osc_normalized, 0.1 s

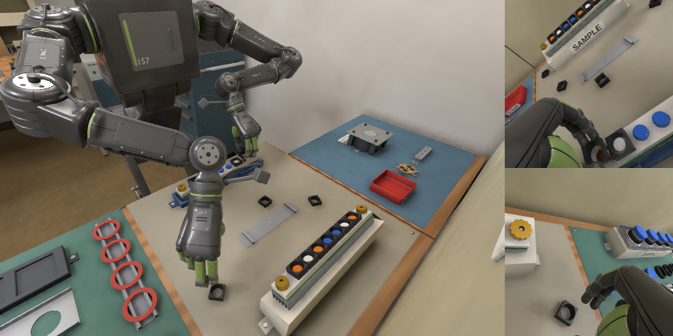R 626 -176 74, 0 0 -100, 70 -72 0, 41, tips 15 19 125, 23 75 125, 6 75 125, -10 40 66, -21 40 59. L 350 127 73, 0 0 -100, -100 0 0, 24, tips 14 -27 124, 24 -66 125, 6 -66 125, -10 -43 56, -22 -42 51. Base. Camera 870 -289 520, -60 52 -61, 65 76 1

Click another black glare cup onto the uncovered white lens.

[0.023, -0.009, -0.059, 0.002, 0.000, -0.006, 0.16, 0.000, 0.000, 0.000, 0.000, 0.000, 0.000, 0.000, 0.000, 0.000, 0.000, 0.000, 0.000, 0.000, 0.000, 0.000, 0.001, 0.002, -0.001, 0.000, 0.000, 0.000, 0.81, 0.000, 0.000, 0.000, 0.000, 0.000, 0.000, 0.000, 0.000, 0.000, 0.000, 0.000, 0.000, 0.000, 0.000, 0.000, 0.000, 0.000, 0.000]
